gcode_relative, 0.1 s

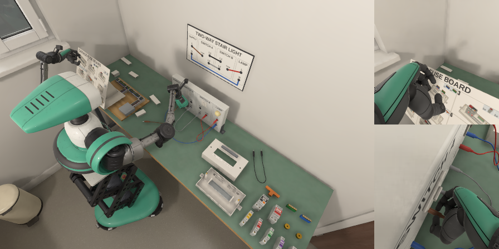R 663 -40 81, 35 49 -80, 8 -87 -49, 4, tips 16 33 106, 18 60 110, 6 45 62, -10 43 56, -22 42 51. L 292 525 345, 57 -25 -78, -56 -81 -16, 13, tips 17 -27 106, 17 -67 107, 7 -43 74, -10 -40 66, -22 -39 60. Base. Camera -54 -719 1146, 45 39 -80, 68 -73 2

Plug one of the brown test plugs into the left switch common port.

T1 G91 G1 X0.0 Y0.0 Z0.0 A0.0 B0.0 C0.0 S16.8
T1 M100 (thumb) 0.0 -1.5 0.5
T1 M100 (index) -0.1 1.7 -0.2
T1 M100 (middle) 0.0 0.0 2.0
T1 M100 (ring) 0.0 -0.7 1.7
T1 M100 (little) 0.5 -0.6 2.1
T2 G91 G1 X0.0 Y0.0 Z0.0 A0.0 B0.0 C0.0 S13.3
